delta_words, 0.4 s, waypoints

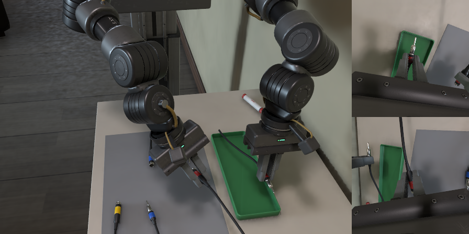R 53 546 460, 50 86 -12, -78 38 -50, 12. L 194 547 472, -4 99 -15, -98 -7 -20, 11. Camera 634, 0 63 77, 100 0 0

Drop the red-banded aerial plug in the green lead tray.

R left 20 down 14 away 9 tipnear 8 ccw 9 tipleft 13 close 12 L up 1 tipaway 0 close 11
